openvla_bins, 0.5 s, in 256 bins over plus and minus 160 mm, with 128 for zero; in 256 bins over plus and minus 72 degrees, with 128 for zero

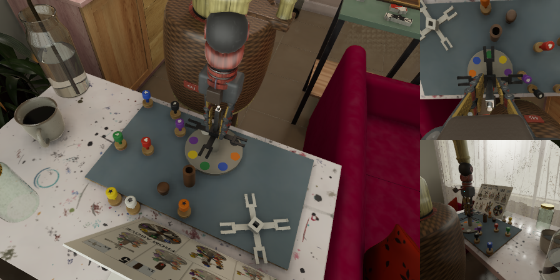R 17 -36 721, -5 60 80, -92 -34 20, 30. Camera 680, 5 -59 -80

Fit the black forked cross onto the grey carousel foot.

128 130 131 128 128 128 81
